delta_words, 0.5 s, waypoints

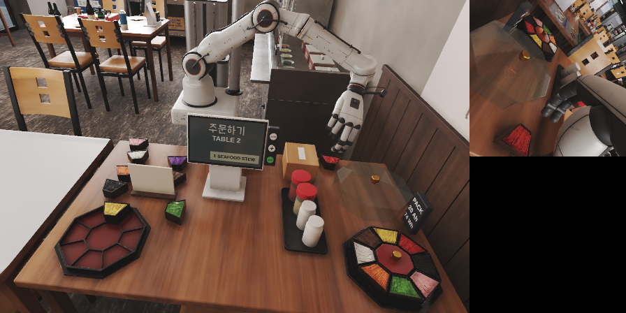R 434 598 918, -23 97 5, -22 0 -98, 70, tips 21 21 177, 34 112 178, 9 113 178, -14 57 94, -30 56 84. Base. Camera 719, 3 60 80, 100 -5 0

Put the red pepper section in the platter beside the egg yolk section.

R left 2 down 86 near 3 tipaway 0 open 1t500500500r500500500l500500499
